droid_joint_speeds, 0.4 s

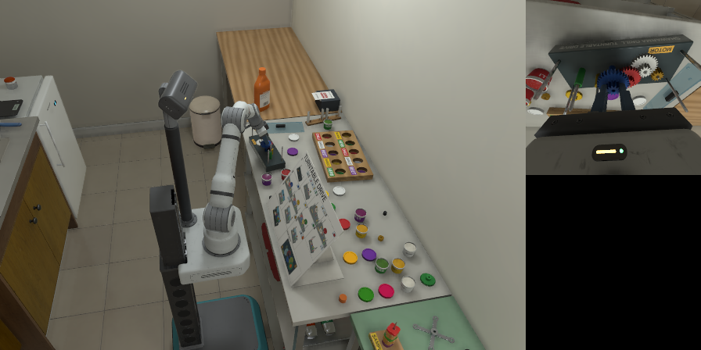R joints -68 41 82 -26 47 74, 376 592 115, 37 7 -93, -18 98 1, 21. Torso joints 606. Base. Camera -1 -1125 1462, 15 72 -67, 98 -20 1

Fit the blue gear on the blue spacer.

[0.00, 0.05, 0.03, -0.03, -0.07, 0.05, 0.85, 0.000, 0.000, 0.000, 0.000]
